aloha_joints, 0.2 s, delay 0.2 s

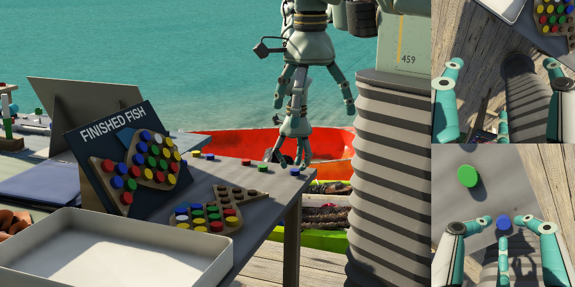R joints 78 108 -146 137 -164 56 68, 72 -433 35, 1 0 -100, -86 51 -1, 44, tips 0 -30 147, 26 15 146, -26 15 146. L joints 100 13 -86 97 -118 116 -43, 453 -7 340, 0 0 -100, 0 -100 0, 142, tips 0 82 147, 71 -41 147, -71 -41 147. Torso joints 477. Base. Camera 1198 739 601, -56 -78 -30, -81 58 -1
[1.753, 0.223, -1.508, 1.697, -2.057, 2.025, -0.759, 1.00, 0.000, 0.082, 0.147, 0.071, -0.041, 0.147, -0.071, -0.041, 0.147, 1.366, 1.891, -2.555, 2.395, -2.869, 0.969, 1.181, 0.31, 0.000, -0.030, 0.147, 0.026, 0.015, 0.146, -0.026, 0.015, 0.146, 0.477, 0.000, 0.000, 0.000]

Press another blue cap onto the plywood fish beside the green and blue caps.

[1.754, 0.223, -1.507, 1.696, -2.056, 2.026, -0.760, 1.00, 0.000, 0.082, 0.147, 0.071, -0.041, 0.147, -0.071, -0.041, 0.147, 1.309, 1.813, -2.526, 2.308, -2.716, 0.840, 1.181, 0.22, 0.000, -0.022, 0.147, 0.021, 0.012, 0.147, -0.020, 0.012, 0.147, 0.477, 0.000, 0.000, 0.001]
